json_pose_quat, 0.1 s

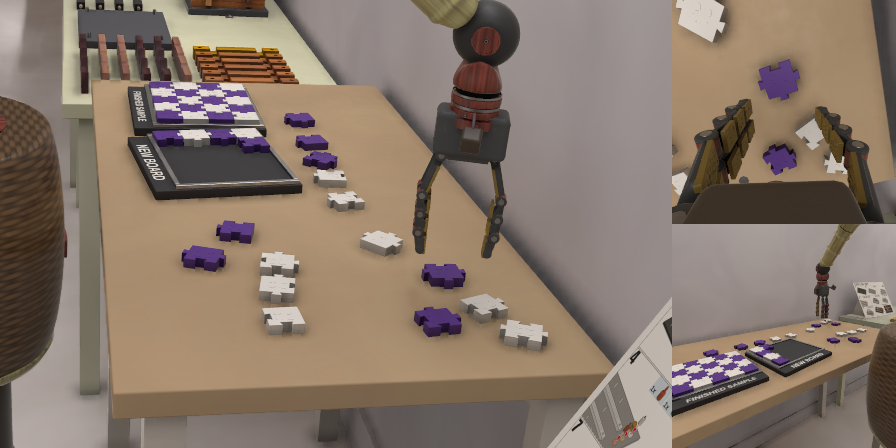R 679 -307 77, -1 1 -100, 92 -40 -1, 74. Base. Camera 59 -1533 659, 32 86 -39, 95 -31 9
{"arm": {"position": [0.679, -0.307, 0.077], "rotation": [0.006, -0.838, -0.546, 0.002], "gripper": 0.074}, "base": [0.000, 0.000, 0.000]}

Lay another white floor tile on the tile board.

{"arm": {"position": [0.698, -0.375, 0.066], "rotation": [0.001, -0.852, -0.524, 0.003]}}
